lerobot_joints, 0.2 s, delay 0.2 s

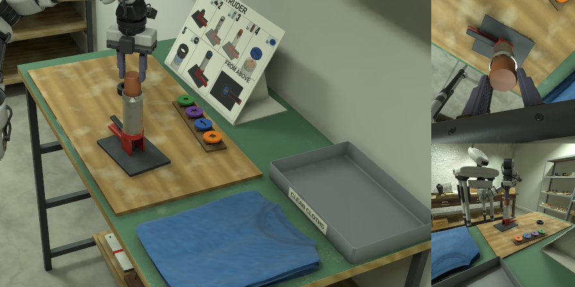R joints -70 117 63 108 -125 -103 83, 624 40 246, 0 0 -100, 74 -68 0, 40. Torso joints 586. Base. Camera 16 -1395 1087, 43 72 -55, 88 -48 5
{"j1.pos": -70.0, "j2.pos": 117.4, "j3.pos": 63.4, "j4.pos": 108.3, "j5.pos": -125.2, "j6.pos": -103.4, "j7.pos": 83.3, "grip.pos": 37, "t1.pos": 585.8, "forward.pos": 0.0, "left.pos": 0.0, "turn_left.pos": 0.0}

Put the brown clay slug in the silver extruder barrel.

{"j1.pos": -70.5, "j2.pos": 115.5, "j3.pos": 65.8, "j4.pos": 111.9, "j5.pos": -123.0, "j6.pos": -100.5, "j7.pos": 82.3, "grip.pos": 28, "t1.pos": 585.6, "forward.pos": -0.2, "left.pos": -0.1, "turn_left.pos": 0.0}
